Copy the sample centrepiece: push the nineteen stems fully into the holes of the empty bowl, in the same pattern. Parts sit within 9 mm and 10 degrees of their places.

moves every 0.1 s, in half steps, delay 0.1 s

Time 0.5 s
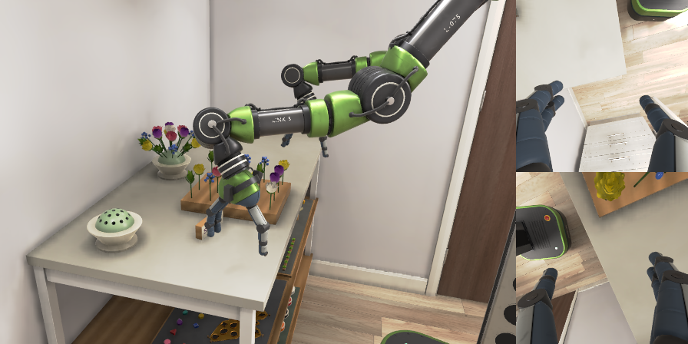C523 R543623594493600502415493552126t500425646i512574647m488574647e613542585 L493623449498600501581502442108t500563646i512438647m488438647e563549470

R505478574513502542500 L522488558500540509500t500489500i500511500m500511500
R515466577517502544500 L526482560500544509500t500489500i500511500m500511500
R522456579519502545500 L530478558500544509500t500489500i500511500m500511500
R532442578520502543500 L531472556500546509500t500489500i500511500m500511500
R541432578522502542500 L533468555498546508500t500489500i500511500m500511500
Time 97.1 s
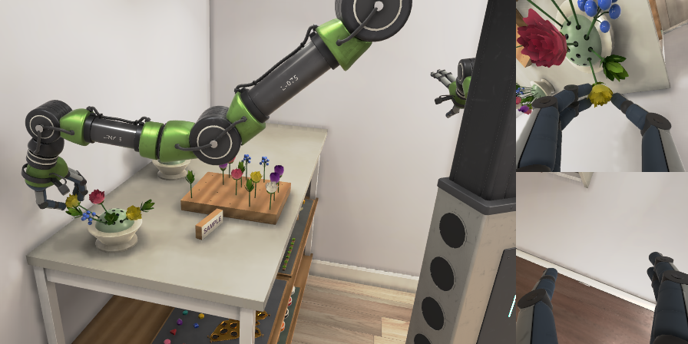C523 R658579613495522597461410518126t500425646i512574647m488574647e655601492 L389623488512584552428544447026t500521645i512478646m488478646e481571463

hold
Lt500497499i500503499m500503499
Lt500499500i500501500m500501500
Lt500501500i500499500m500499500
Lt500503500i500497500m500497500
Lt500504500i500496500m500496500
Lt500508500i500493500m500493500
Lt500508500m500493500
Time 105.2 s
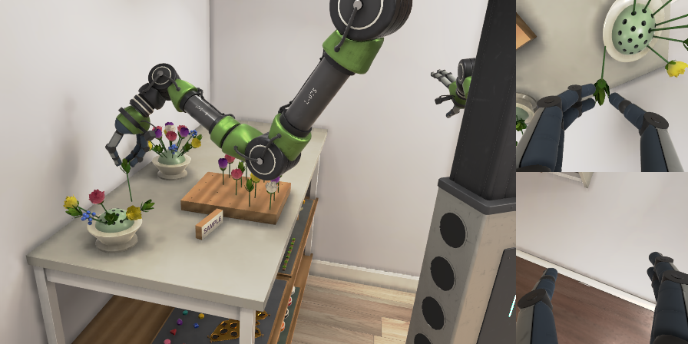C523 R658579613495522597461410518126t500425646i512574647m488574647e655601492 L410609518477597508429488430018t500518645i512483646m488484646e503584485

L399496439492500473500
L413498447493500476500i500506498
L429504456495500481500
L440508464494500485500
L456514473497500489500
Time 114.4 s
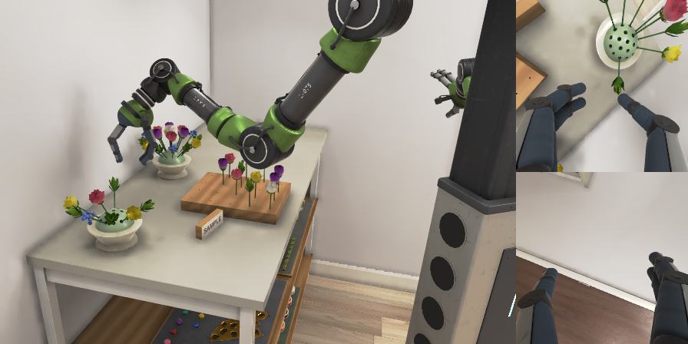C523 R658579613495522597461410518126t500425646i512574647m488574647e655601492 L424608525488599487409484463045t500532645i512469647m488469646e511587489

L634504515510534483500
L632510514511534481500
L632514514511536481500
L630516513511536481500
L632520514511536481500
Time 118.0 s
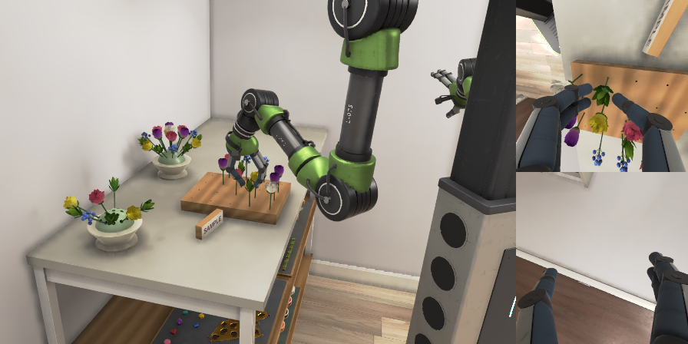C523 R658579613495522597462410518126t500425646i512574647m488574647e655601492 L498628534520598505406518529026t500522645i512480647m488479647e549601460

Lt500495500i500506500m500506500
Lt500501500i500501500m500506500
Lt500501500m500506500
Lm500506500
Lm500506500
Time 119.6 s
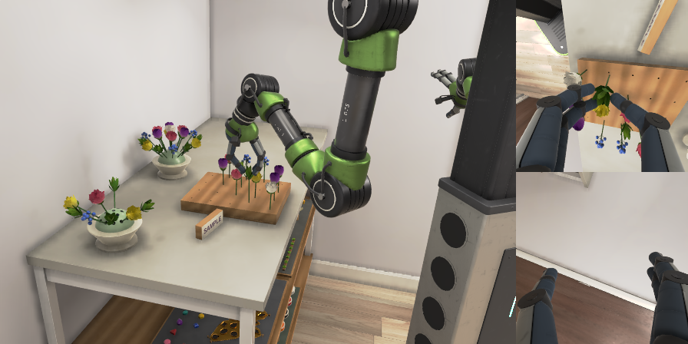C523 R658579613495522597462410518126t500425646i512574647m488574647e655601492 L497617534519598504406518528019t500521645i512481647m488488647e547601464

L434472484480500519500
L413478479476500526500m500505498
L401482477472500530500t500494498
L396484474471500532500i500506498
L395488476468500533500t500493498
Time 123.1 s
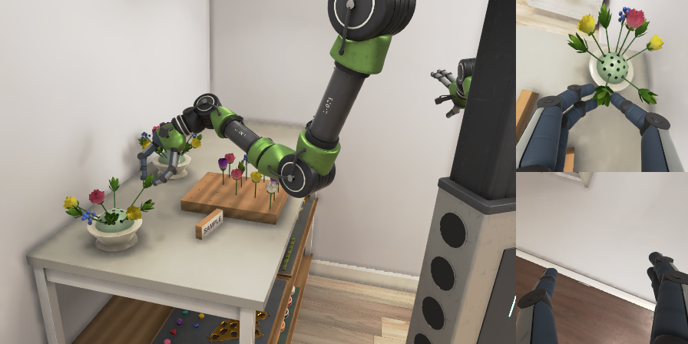C523 R658579613495522597461410518126t500425646i512574647m488574647e655601492 L433620515464578449408477530018t500520645i512482647m488488647e530597478

L488514484
L492510489
hold
hold
hold
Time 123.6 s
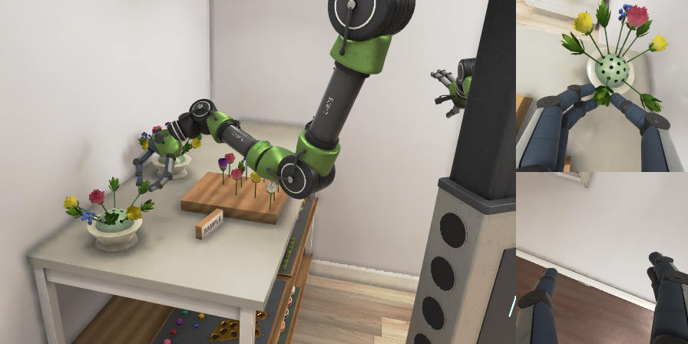C523 R658579613495522597461410518126t500425646i512574647m488574647e655601492 L431623512464578449408477530018t500520645i512482647m488488647e530597477

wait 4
Lt500495499i500505499m500504499
Lt500498500i500502500m500501500
Lt500501500i500499500m500499500
Lt500502500i500498500m500498500
Lt500503500i500497500m500497500
Lt500504500i500496500m500495500
Lt500512500i500489500m500483500
Lt500509500
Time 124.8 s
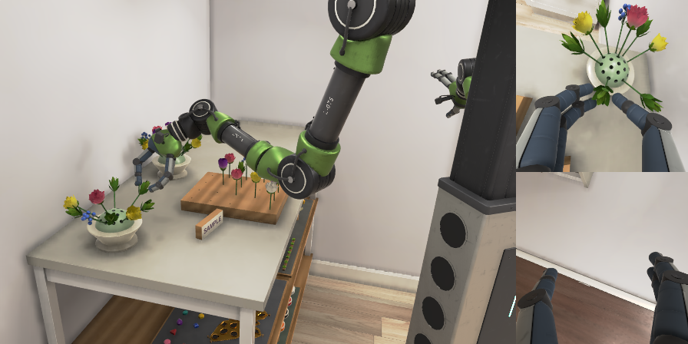C523 R658579613495522597461410518126t500425646i512574647m488574647e655601492 L431622513464578449408477530027t500525646i512478647m488484647e530597477

Li500493499
hold
hold
hold
L503496499t500499500
L508486507
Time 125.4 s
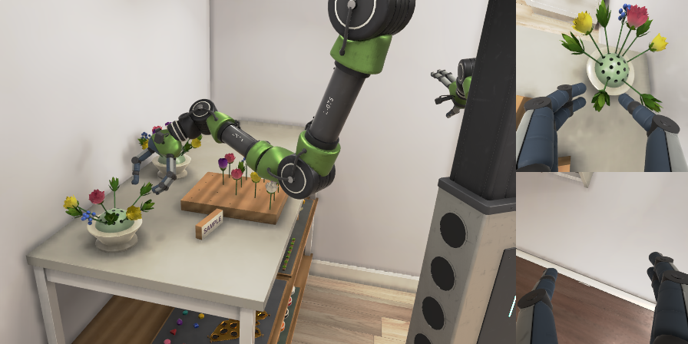C523 R658579613495522597461410518126t500425646i512574647m488574647e655601492 L431622513464578449408477530046t500533646i512469646m488469647e530597477

L513474514
L520464525
L526462531502502497500
L539466545505506491500
L552472559509510484500
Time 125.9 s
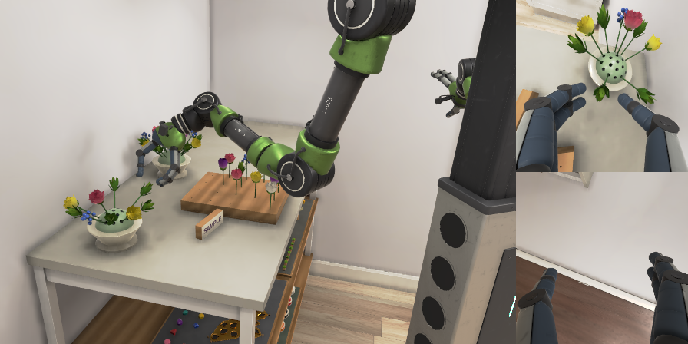C523 R658579613495522597461410518126t500425646i512574647m488574647e655601492 L434617517464579450408478531045t500532646i512469646m488469647e530596480

L566478575513514477500
L576482586516518472500
L582484591518520469500
L583486594518522467500
L583490594518522467500
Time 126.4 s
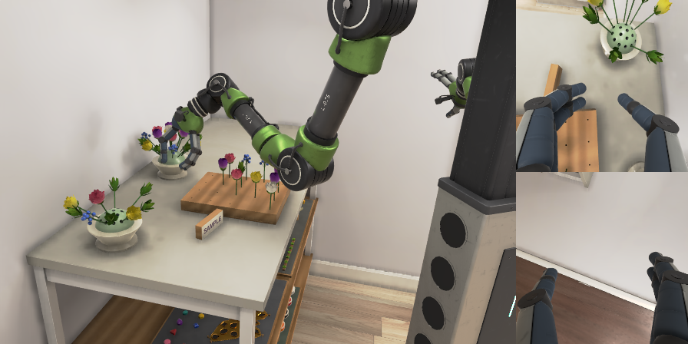C523 R658579613495522597461410518126t500425646i512574647m488574647e655601492 L450613535474589463409491541045t500532646i512469646m488469647e530595486

L583492594518522467500
L585496593518520467500
L585496593520520468500
L585500593521520466500
L584504592521520466500
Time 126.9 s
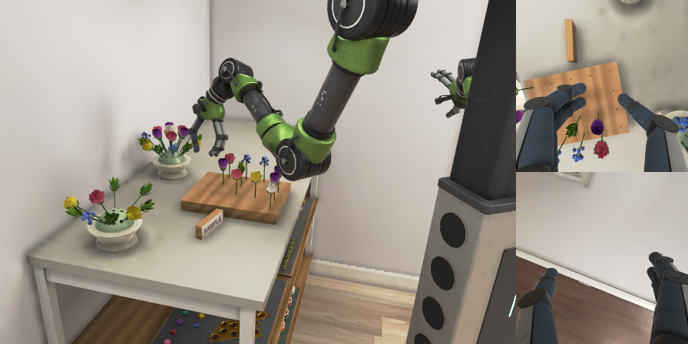C523 R658579613495522597461410518126t500425646i512574647m488574647e655601492 L469612557493597478417506555045t500532646i512469646m488469647e529592493

L583510590518520467500
L582516587518520469500
L575522576516518472500
L566528562515516477500
L550538542511510483500
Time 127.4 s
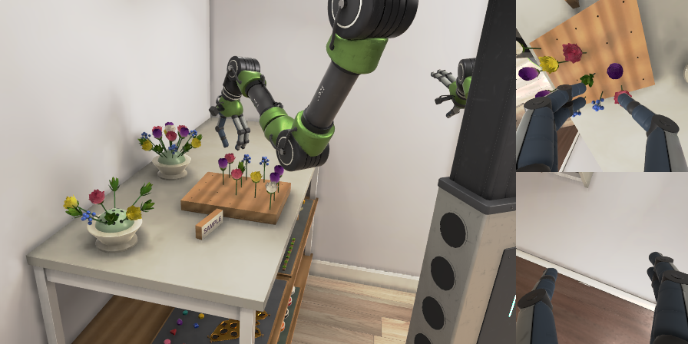C523 R658579613495522597462410518126t500425646i512574647m488574647e655601492 L487616577514599490429517568045t500532646i512469646m488469647e529589499

L538544526509506489500
L525548512
L515546502502502497500
L509540496
L507532495
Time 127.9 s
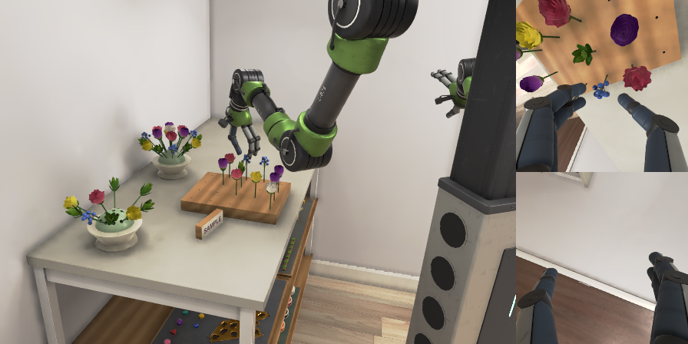C523 R658579613495522597462410518126t500425646i512574647m488574647e655601492 L494625582520598494433518572045t500532646i512469646m488469647e531591497

L505520496
hold
hold
L501498498
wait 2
Lt500494499i500505500m500506499
hold
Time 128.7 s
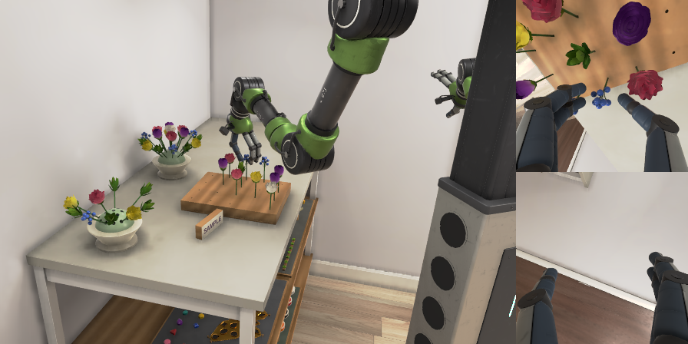C523 R658579613495522597462410518126t500425646i512574647m488574647e655601492 L495629581521598494433518572045t500532646i512469646m488469647e532591496

Lt500494500m500506500
Lt500496500i500505500m500505500
Lt500496500i500505500m500504500
Lt500495500m500505500
Lt500495500i500505500m500505500
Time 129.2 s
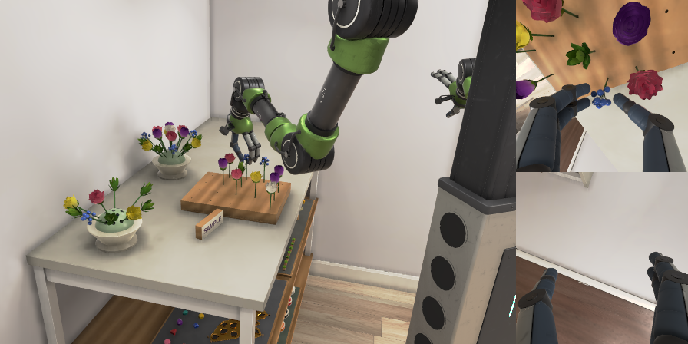C523 R658579613495522597462410518126t500425646i512574647m488574647e655601492 L495629582521598494433518572030t500524645i512477646m488477646e532591496

Lt500496500i500505500m500505500
Lt500495500m500505500
Lt500495500i500505500m500505500
Lt500501500i500502500m500502500
Lt500498499i500502499m500502499
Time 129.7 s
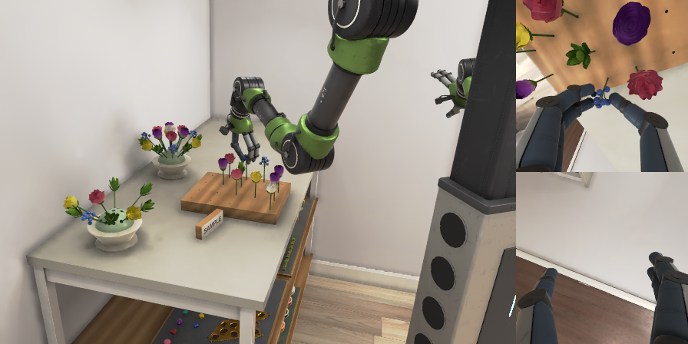C523 R658579613495522597462410518126t500425646i512574647m488574647e655601492 L495629581521598494433518572020t500519646i512482647m488482647e532591496

Lt500494497i500504498m500505498
Lm500504498
L501490498t500493498i500504499
L501474498m500504499
L501456498
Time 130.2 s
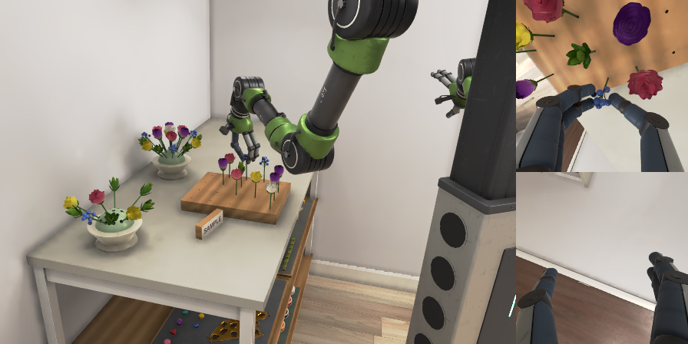C523 R658579613495522597462410518126t500425646i512574647m488574647e655601492 L495627581521598494433519572018t500518645i512482646m488483646e532591497

L501444498i500505499m500505499
L497444494501500503500
L491452483500498504500
L479464463500494512500
L466472442499490518500
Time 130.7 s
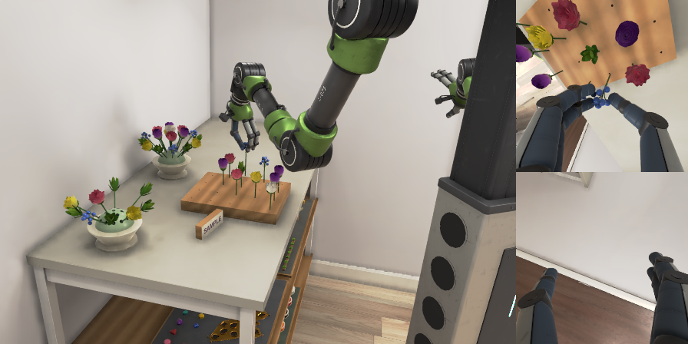C523 R658579613495522597462410518126t500425646i512574647m488574647e655601492 L493617579518598495432516571018t500518645i512482647m488483647e531590497

L454478422501486523500
L445480405501482528500
L439482395500480532500
L435486391499480534500
L435488391498480536500
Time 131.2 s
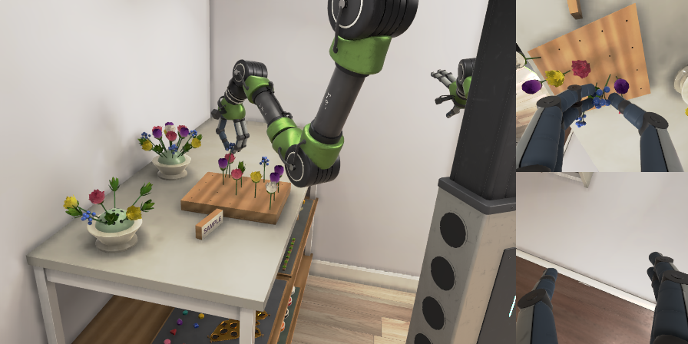C523 R658579613495522597462410518126t500425646i512574647m488574647e655601492 L480613559497600497421500561018t500518645i512482647m488483647e535596484

L433490390498480536500
L433492390498480536500
L433494390499480534500
L433496390499480534500
L435498391498480536500
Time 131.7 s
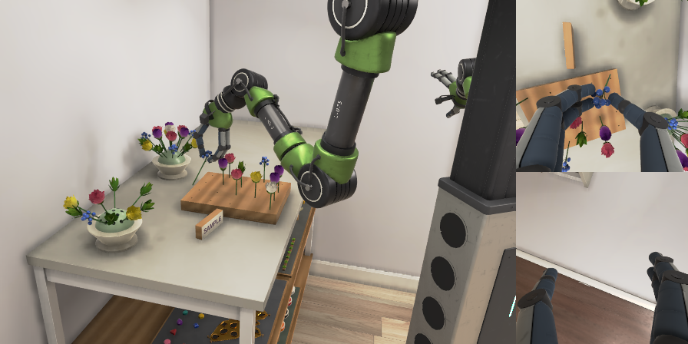C523 R658579613495522597462410518126t500425646i512574647m488574647e655601492 L465611535472596494415478549018t500518645i512482647m488483647e542600469

L436500393498480536500
L438502397499482534500
L442504406500484532500
L448508416501486528500
L458512428499488522500
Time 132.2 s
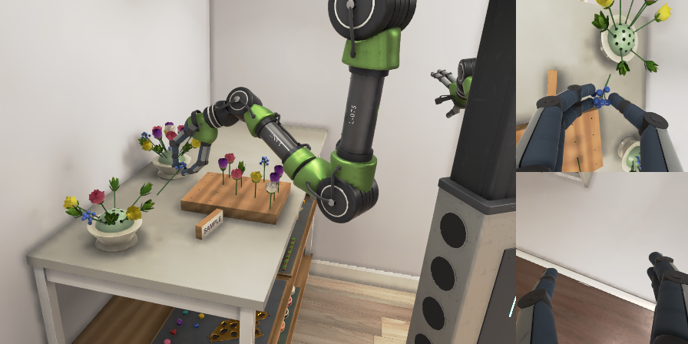C523 R658579613495522597462410518126t500425646i512574647m488574647e655601492 L452611515452587489417459538018t500518645i512482647m488483647e550601459

L466514442499488518500
L476518457498492515500
L483522472500494512500
L493520484
L498510492
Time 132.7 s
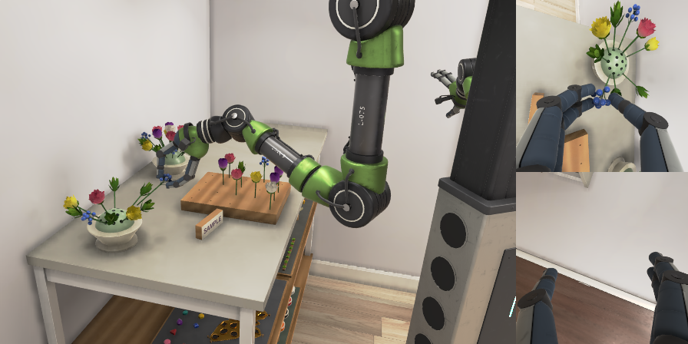C523 R658579613495522597461410518126t500425646i512574647m488574647e655601492 L445616505443581486420449533018t500518645i512482647m488483647e556601454

hold
hold
L501500498
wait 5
L500500496
L498504492
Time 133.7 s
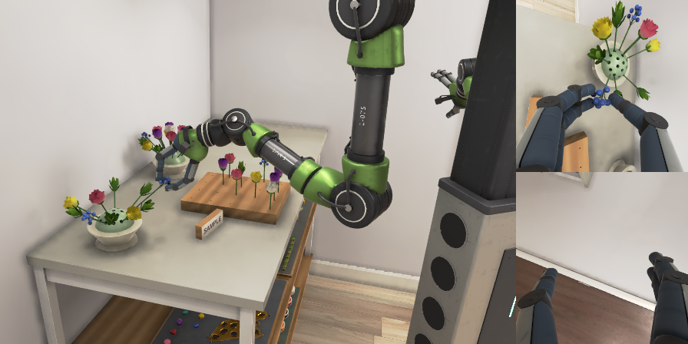C523 R658579613495522597461410518126t500425646i512574647m488574647e655601492 L445616504443581485420449532018t500518645i512482647m488483647e556601454

L491510488
L484516487
L483516489
L486512492
L489510496
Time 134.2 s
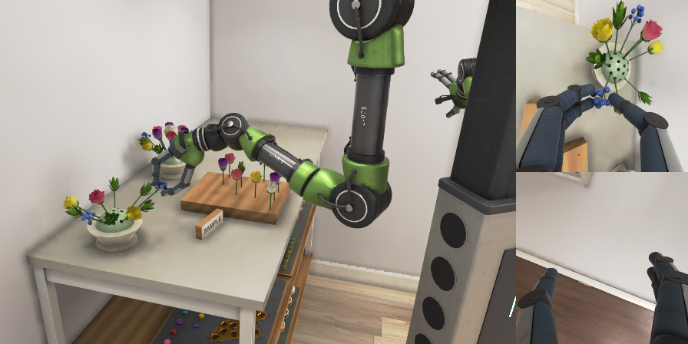C523 R658579613495522597461410518126t500425646i512574647m488574647e655601492 L442619502443581486420449532018t500518645i512482647m488483647e556601454

L489510496
L487512495
L485512494
L483516493t500496499i500506498m500506498
L483516493
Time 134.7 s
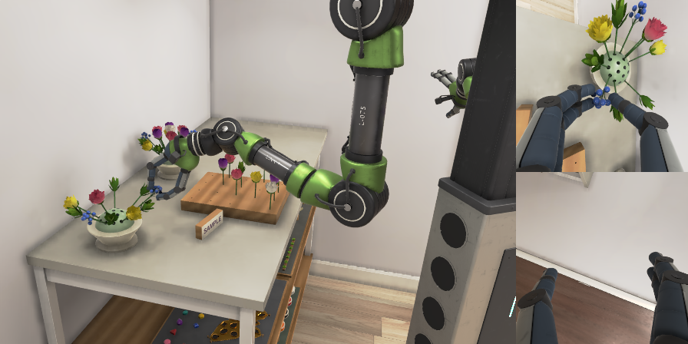C523 R658579613495522597462410518126t500425646i512574647m488574647e655601492 L439622502443581485420449532018t500518645i512482647m488483647e555601455

L487512495
hold
hold
hold
hold
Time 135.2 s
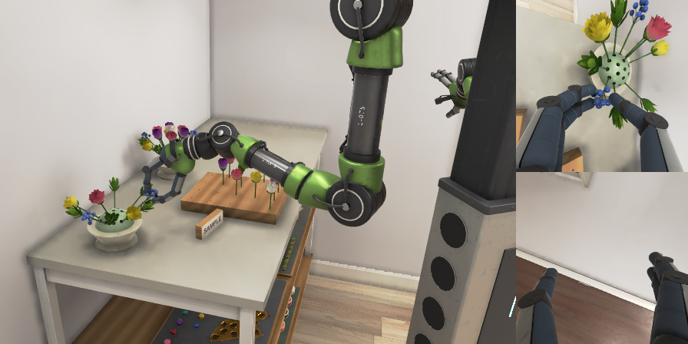C523 R658579613495522597462410518126t500425646i512574647m488574647e655601492 L437624501443581486420449532018t500518645i512483646m488483646e554601456

hold
hold
hold
hold
hold
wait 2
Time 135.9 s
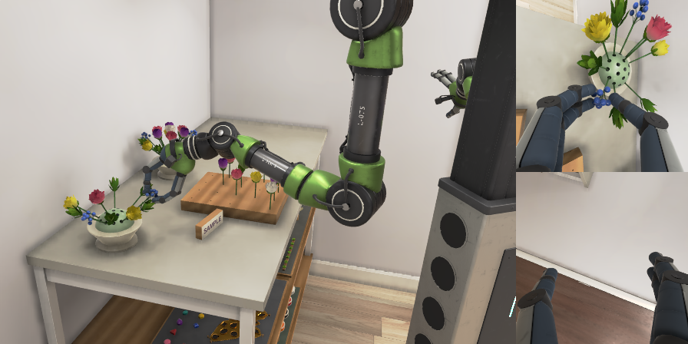C523 R658579613495522597461410518126t500425646i512574647m488574647e655601492 L437624501443581485420449532018t500518645i512483646m488483646e554601456

hold
hold
hold
Li500504499m500504499
Lt500498499i500502499m500502499
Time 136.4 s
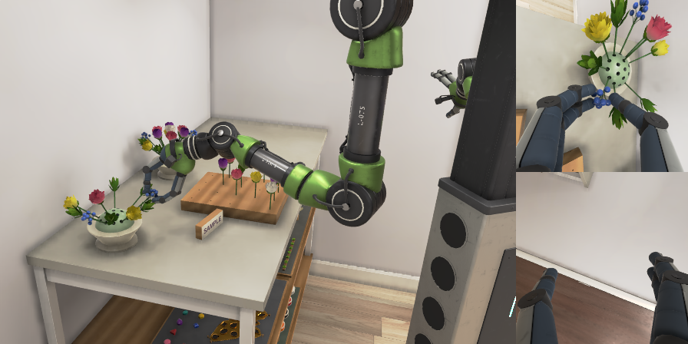C523 R658579613495522597461410518126t500425646i512574647m488574647e655601492 L437624501443581485420449532018t500518645i512483646m488483646e554601456

Lt500501500i500499500m500499500
Lt500502500i500498500m500498500
Lt500503500i500497500m500497500
Lt500504500i500496500m500496500
Lt500509500i500490500m500490500
Lt500510500i500490500m500489500
hold
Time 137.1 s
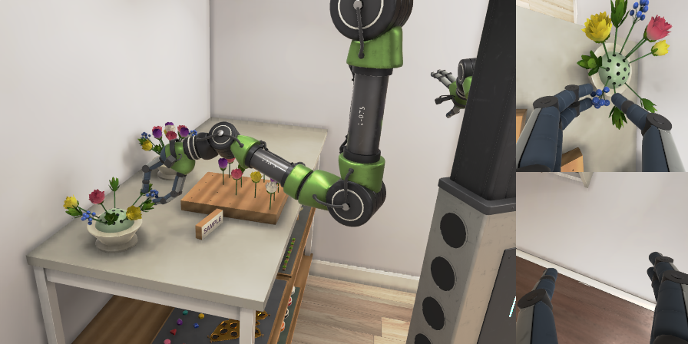C523 R658579613495522597461410518126t500425646i512574647m488574647e655601492 L437624501443581485420449532032t500525645i512475647m488476647e554601456

Lt500505500
Li500498500
Lm500499500
hold
L507490499
L517476503
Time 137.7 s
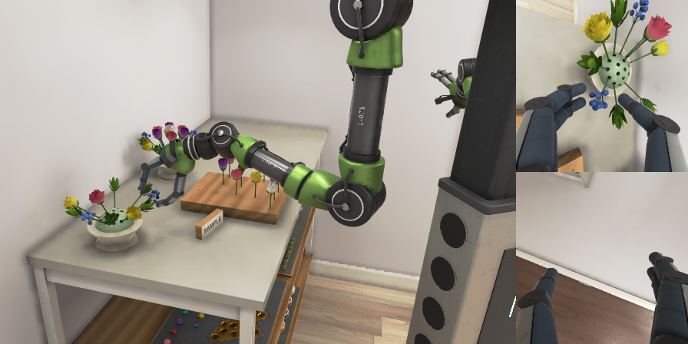C523 R658579613495522597461410518126t500425646i512574647m488574647e655601492 L437624501443581485420449532045t500532645i512469646m488469647e554601456

L529462505
L536454509
L551452515502502497500
L566454525504504493500
L585462536505506487500
